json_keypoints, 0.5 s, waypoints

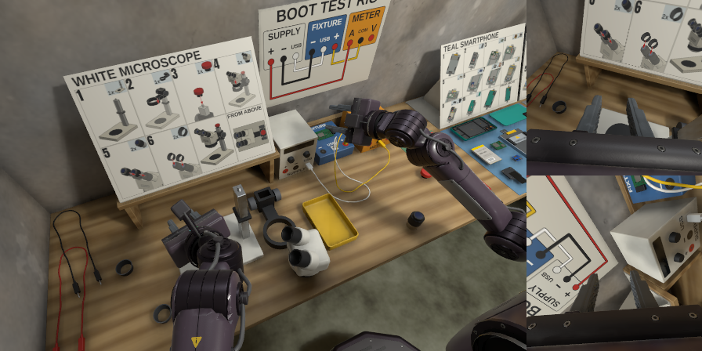R 667 -12 247, 87 28 -41, -49 37 -79, 43. L 521 441 226, 84 22 -50, 26 -97 0, 34. Base. Camera 151 399 762, 60 -23 -77, -38 -92 -1
{"right": {"points": [562.3, -45.1, 296.3, 682.1, -23.7, 272.2, 651.2, -0.1, 222.4]}, "left": {"points": [420.4, 414.2, 285.7, 527.9, 414.7, 225.9, 514.0, 467.1, 225.9]}, "base": [0.0, 0.0, 0.000]}

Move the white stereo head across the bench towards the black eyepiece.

{"right": {"points": [514.4, 21.2, 306.7, 606.1, 120.4, 325.7, 599.7, 63.7, 209.1]}, "left": {"points": [420.0, 414.4, 285.9, 527.5, 414.9, 226.0, 513.6, 467.4, 226.1]}}
